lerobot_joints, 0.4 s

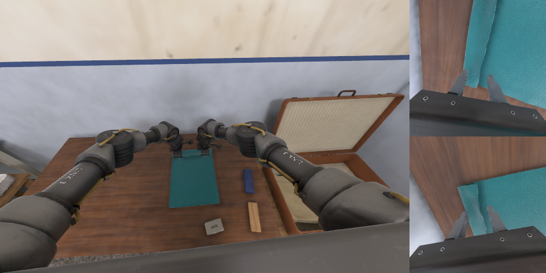R joints 67 -5 -106 38 -52 -14 44, 642 -54 188, 27 1 -96, -96 1 -27, 44. L joints 68 3 -104 46 -52 -17 42, 643 104 189, 27 0 -96, -96 1 -27, 43. Torso joints 896. Base. Head -6 49. Camera 128 -7 929, 66 -7 -75, -10 -100 0
{"right_j1.pos": 67.5, "right_j2.pos": -4.6, "right_j3.pos": -106.4, "right_j4.pos": 38.3, "right_j5.pos": -52.0, "right_j6.pos": -14.1, "right_j7.pos": 44.1, "right_grip.pos": 40, "left_j1.pos": 67.8, "left_j2.pos": 3.3, "left_j3.pos": -104.2, "left_j4.pos": 46.4, "left_j5.pos": -52.4, "left_j6.pos": -16.5, "left_j7.pos": 41.8, "left_grip.pos": 39, "t1.pos": 895.7, "forward.pos": 0.0, "left.pos": 0.0, "turn_left.pos": 0.0, "pan.pos": -5.7, "tilt.pos": 48.8}

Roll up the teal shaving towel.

{"right_j1.pos": 68.0, "right_j2.pos": -4.9, "right_j3.pos": -106.2, "right_j4.pos": 37.5, "right_j5.pos": -52.9, "right_j6.pos": -13.2, "right_j7.pos": 43.8, "right_grip.pos": 40, "left_j1.pos": 68.3, "left_j2.pos": 3.6, "left_j3.pos": -103.9, "left_j4.pos": 47.2, "left_j5.pos": -53.0, "left_j6.pos": -16.7, "left_j7.pos": 42.2, "left_grip.pos": 39, "t1.pos": 895.7, "forward.pos": 0.0, "left.pos": 0.0, "turn_left.pos": 0.0, "pan.pos": -5.7, "tilt.pos": 48.8}
